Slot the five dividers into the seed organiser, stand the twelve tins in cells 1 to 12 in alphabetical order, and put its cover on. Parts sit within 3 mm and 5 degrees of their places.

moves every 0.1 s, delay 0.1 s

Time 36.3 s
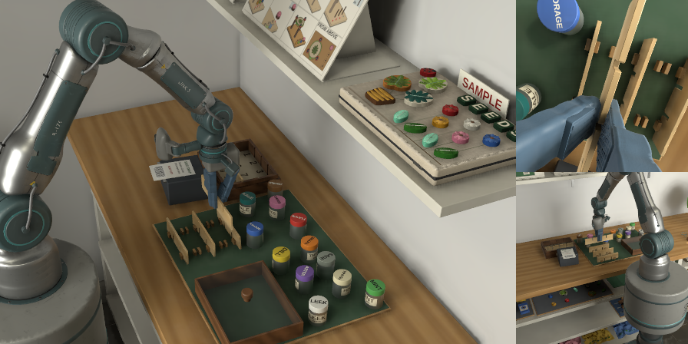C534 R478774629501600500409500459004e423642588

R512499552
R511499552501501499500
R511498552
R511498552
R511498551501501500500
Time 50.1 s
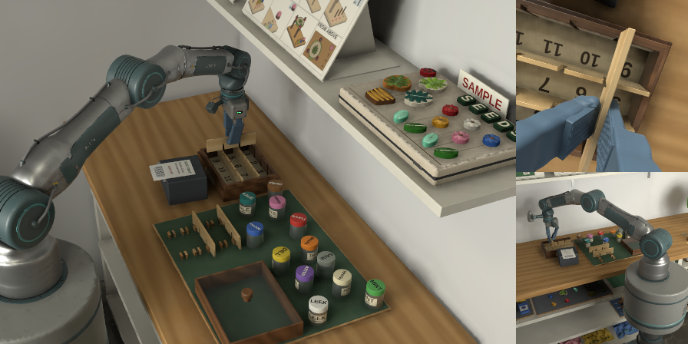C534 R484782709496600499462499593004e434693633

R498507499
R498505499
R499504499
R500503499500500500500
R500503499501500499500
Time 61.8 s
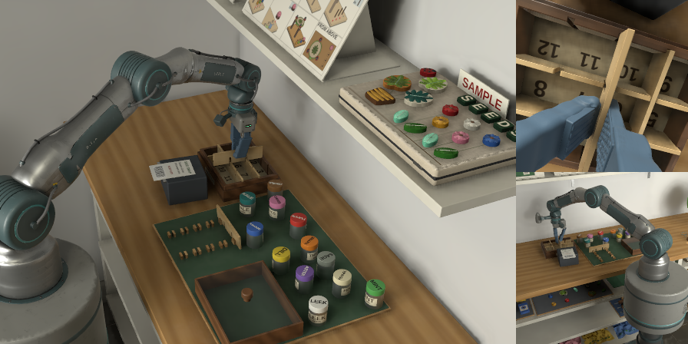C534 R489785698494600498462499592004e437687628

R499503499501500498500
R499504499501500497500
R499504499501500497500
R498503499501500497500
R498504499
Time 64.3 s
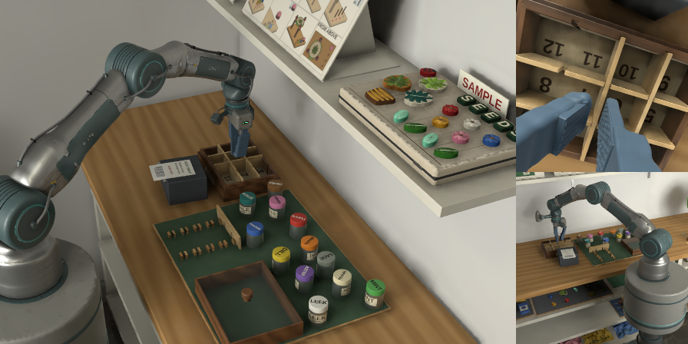C534 R489781696499600500459500591012e435681627

R497493473500483500500
R496497471500481500500
R496499470499481500500
R497499470499481500500
R497499470499481500500
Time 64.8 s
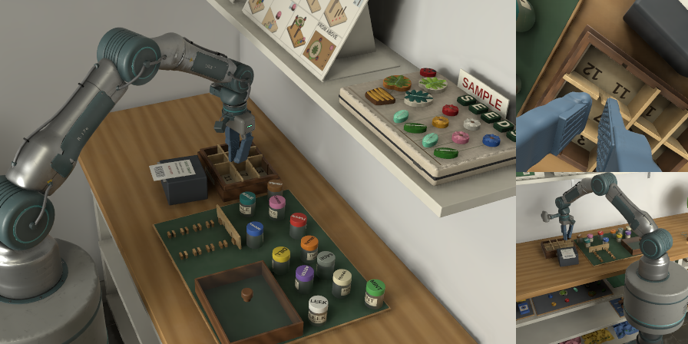C534 R488778682499600500432500573012e433669619

R497498470500481500500
R497498470500481500500
R496498470499481500500
R496499470499481500500
R496499470499481500500
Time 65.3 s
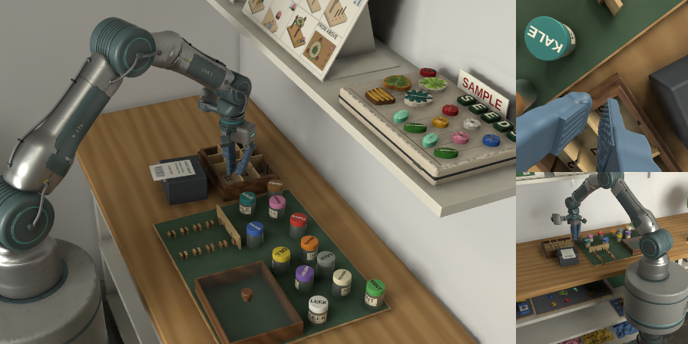C534 R487778667500600500411500545012e432660610

R497499470500481500500
R497498470500482500500
R496499470499482500500
R496499470499481500500
R496499470499481500500
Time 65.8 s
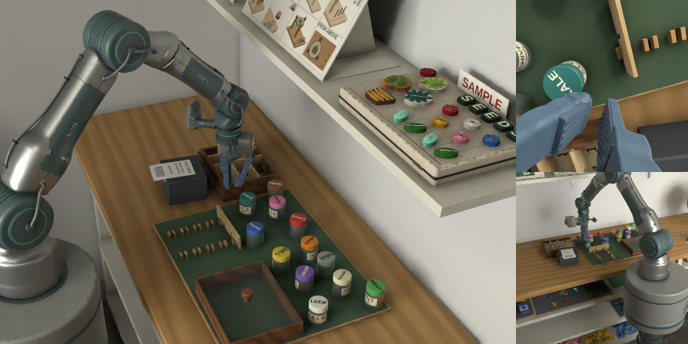C534 R486778651500600500401500512012e431653602

R497498470499481500500
R497499470499481500500
R497500472499481500500
R497500475500481500500
R497502477500483500500
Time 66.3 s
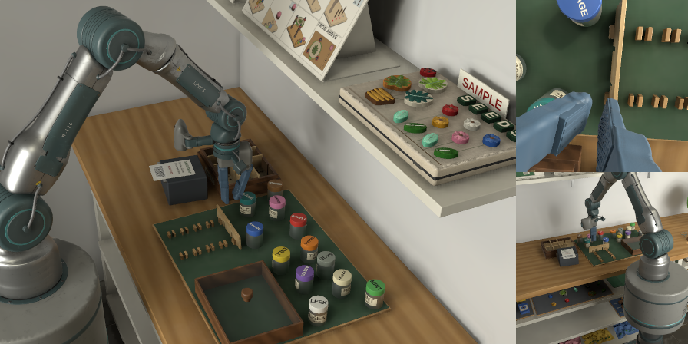C534 R485779636500600500403500476012e430648594

R497505479499486500500
R497508484499490500500
R498510489
R498509493
hold
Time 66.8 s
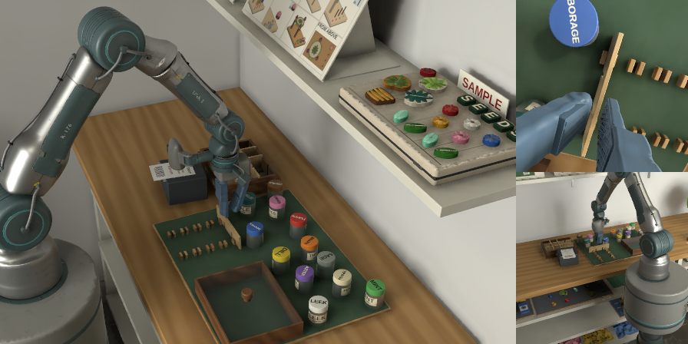C534 R484783628500600500409500459012e431647591

R499500499
hold
hold
R498505500
R497511500
R497519500
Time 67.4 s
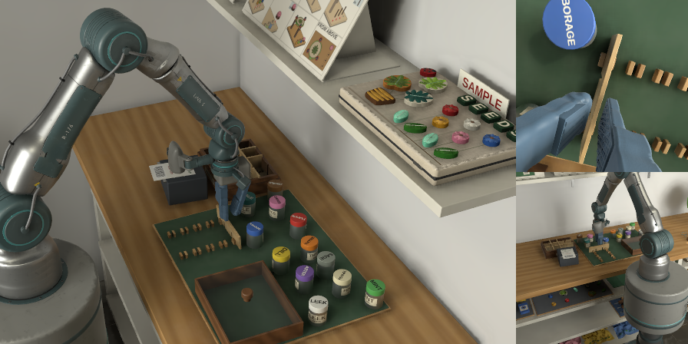C534 R484785627500600499409500459012e432648591

R499521500
R501518501
R503511502
R502504501
R500500500
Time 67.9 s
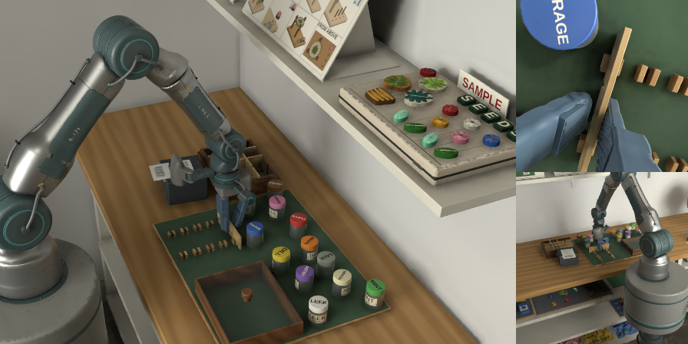C534 R485794628500600499409500459012e436653595

hold
R498499499500500499488
hold
hold
R499498500
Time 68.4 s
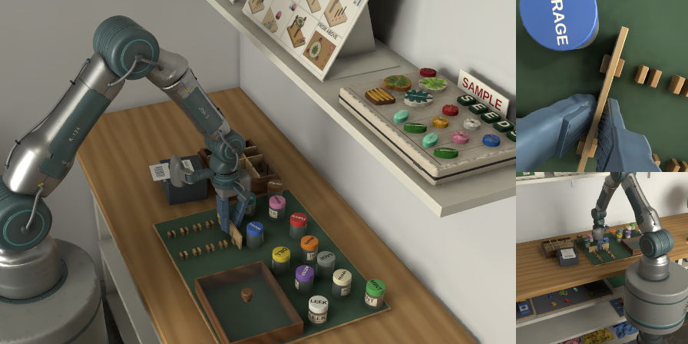C534 R485794628501600499409500459005e437653595

hold
hold
hold
R499492500
R499484500
R499472499
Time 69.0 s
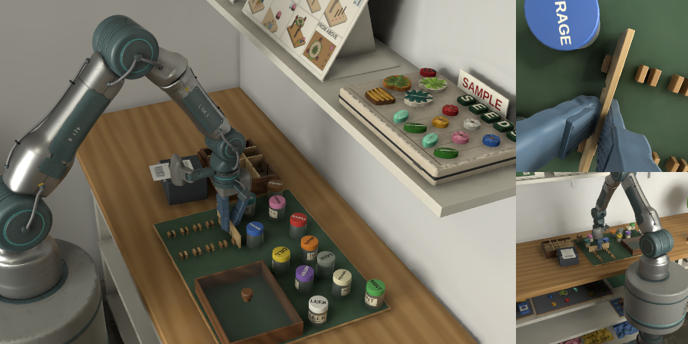C534 R485793628501600499409500459004e436653595

R498463499
R499459503500501500500
R500462508500503501500
R501474512500509501500
R502486516500515500500
